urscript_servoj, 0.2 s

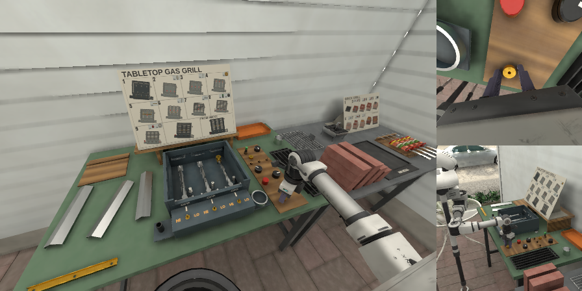R joints 110 85 -89 106 -95 93 -34, 504 -414 877, 0 -1 -100, 49 -87 1, 35. Torso joints 638. Base. Head -19 38. Camera 252 -28 1442, 75 -25 -62, -32 -95 0
servoj([1.9274, 1.4817, -1.5494, 1.8500, -1.6580, 1.6154, -0.5927])
rq_move(173)
set_torso([0.638])
set_base([0.000, 0.000, 0.0000])
set_head([-0.3253, 0.6642])

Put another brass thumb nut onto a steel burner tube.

rq_move(254)
